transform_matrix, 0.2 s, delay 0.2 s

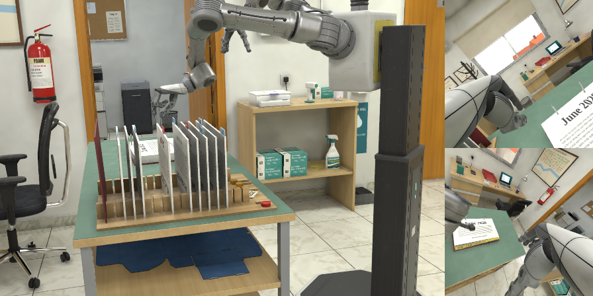R 557 76 1283, 0 0 -100, 100 0 0, 104, tips 9 -10 133, 25 112 135, 7 113 135, -11 113 131. L 705 408 1054, 31 29 -90, -64 -64 -43, 3, tips 16 -36 134, 17 -64 136, 7 -47 80, -11 -44 71. Base. Camera -584 1764 1333, 57 -79 -23, -81 -58 -3
right matrix: 0.000 1.000 -0.003 0.557 1.000 0.000 -0.001 0.076 -0.001 -0.003 -1.000 1.283; gripper: 0.104; thumb: 0.009 -0.010 0.133; index: 0.025 0.112 0.135; middle: 0.007 0.113 0.135; ring: -0.011 0.113 0.131
left matrix: 0.701 -0.640 0.314 0.705 -0.713 -0.640 0.287 0.408 0.017 -0.425 -0.905 1.054; gripper: 0.003; thumb: 0.016 -0.036 0.134; index: 0.017 -0.064 0.136; middle: 0.007 -0.047 0.080; ring: -0.011 -0.044 0.071
base: 0.000 0.000 0.000

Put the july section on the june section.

right matrix: 0.000 1.000 -0.003 0.557 1.000 0.000 -0.002 0.076 -0.002 -0.003 -1.000 1.283
left matrix: 0.738 -0.626 0.250 0.607 -0.674 -0.686 0.273 0.417 0.000 -0.370 -0.929 1.085; gripper: 0.002; thumb: 0.016 -0.038 0.134
